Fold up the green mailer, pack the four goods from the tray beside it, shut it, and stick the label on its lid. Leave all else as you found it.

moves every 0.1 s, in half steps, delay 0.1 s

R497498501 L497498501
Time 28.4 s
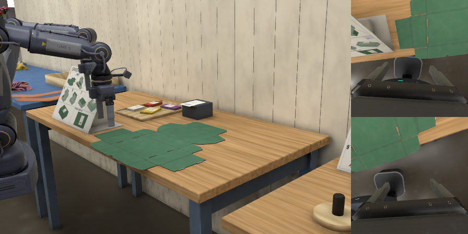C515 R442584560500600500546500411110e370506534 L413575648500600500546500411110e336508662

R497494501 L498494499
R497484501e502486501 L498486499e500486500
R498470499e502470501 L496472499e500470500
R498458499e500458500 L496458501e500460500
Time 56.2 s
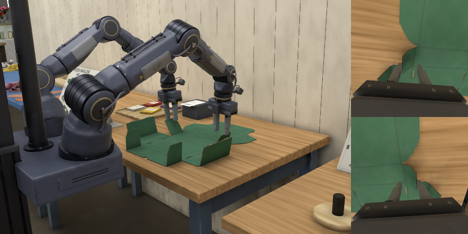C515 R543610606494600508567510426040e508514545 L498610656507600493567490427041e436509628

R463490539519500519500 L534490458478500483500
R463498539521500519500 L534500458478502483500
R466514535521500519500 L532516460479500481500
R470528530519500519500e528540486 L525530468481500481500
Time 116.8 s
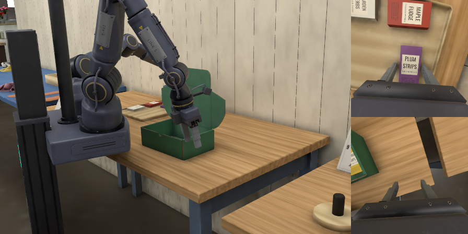C515 R515599541519598509543500410060e464474535 L492626771484598514568500573066e443533724

L500498500500500500494
hold
L498498499
hold
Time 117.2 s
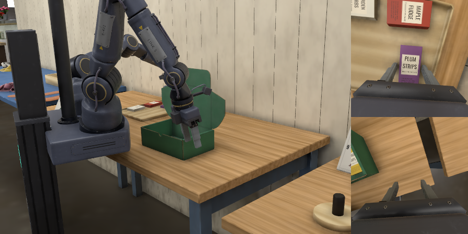C515 R515599541519598509543500410060e464474535 L492626771484598514568501573066e443534724

L498498499500500500494
L498498499500500500494
L499498497501500498494
L499498497501500498494
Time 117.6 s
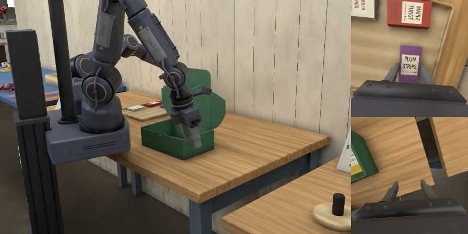C515 R515599541519598509543500410060e464474535 L492626771484598514568500573055e443533724

L498498499500500500500
L498498499500500500494
L500498500500500500500
hold
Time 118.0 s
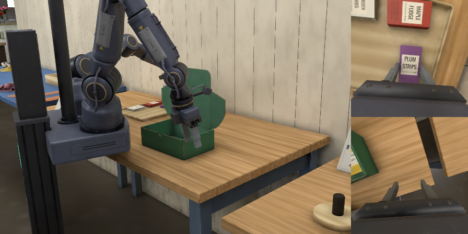C515 R515599541519598509543500410060e464474535 L492626771485598514568500573054e443533724

L499498497
hold
hold
hold
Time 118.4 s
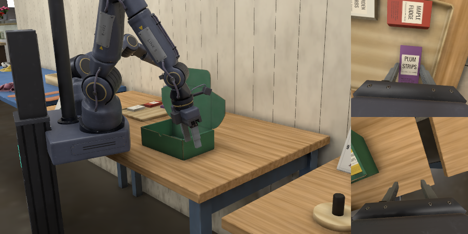C515 R515599541519598509543500410060e464474535 L492626771485598514568500573054e443533724

hold
hold
hold
L501498498
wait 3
L498452499e489476501
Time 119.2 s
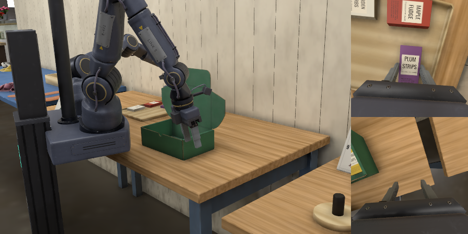C515 R515599541519598509543500410060e464474535 L493626771485598514568500573054e443534724

L497408497e480448498
L491390482500506500500
L487404462500514500500
L478436437500524500500
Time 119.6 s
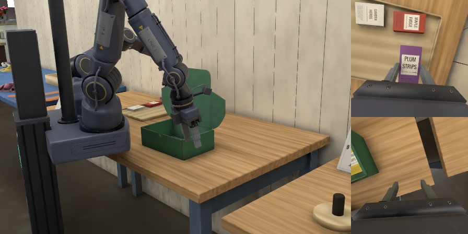C515 R515599541519598509543500410060e464474535 L492608769485598515570500571054e437518722

L469466413499532502500
L464486401497536501500
L465494399498538499500e456442480
L467498399498538499500e462452480
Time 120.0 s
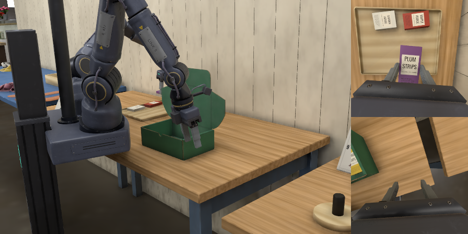C515 R515599541519598509543500410060e464474535 L486601751489598518585500552054e427502717

L467498399500538500500e470456476
L465498397499538502500
L465498399499538502500
L466498401498538499500
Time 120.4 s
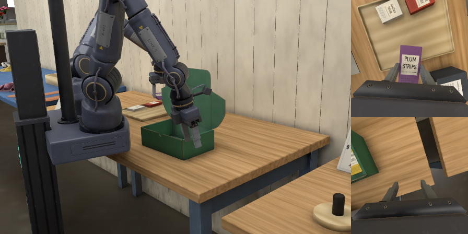C515 R515599541519598509543500410060e464474535 L479601729494598521597500526054e421493711

L466498401498538499500
L465498399500538500500
L467498399500536500500e490478478
L467498399497538501500e493482481
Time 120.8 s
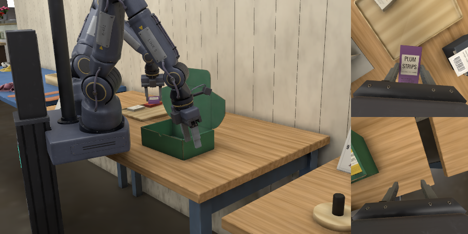C515 R515599541519598509543500410060e464474535 L472601708501598521600500498054e418487706

L465498399497538501500e500484481
L465498399500538500500e507486479
L467498399500536500500
L468498400500536500500
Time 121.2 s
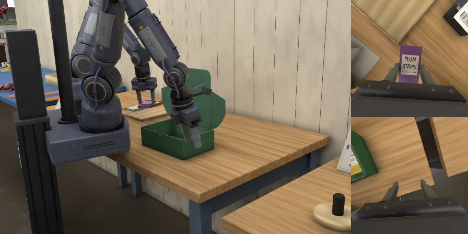C515 R515600541519598509543500410060e464474535 L465601686506598520595500470054e419483701

L474498395497538501500
L494500393497536501500
L520502397500530500500
L545502403500522500500
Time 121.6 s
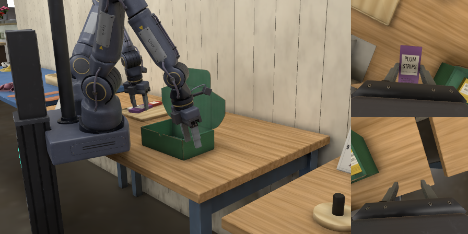C515 R515599541519598509543500410060e464474535 L462601664511598518584500446054e431484695

L560502408498518499500e588534467
L567502412498516499500e582538465
L571502415500516500500e576536457
L571502415500514500500e570534451
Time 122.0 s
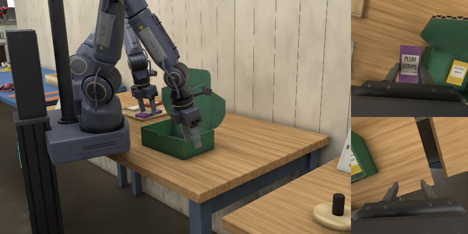C515 R515600541519598509543500410060e464474535 L476602644513598516576500435054e449492687

L568502417499514497500e562536450
L570502417499516497500
L566502422499514497500
L541502450500508500500
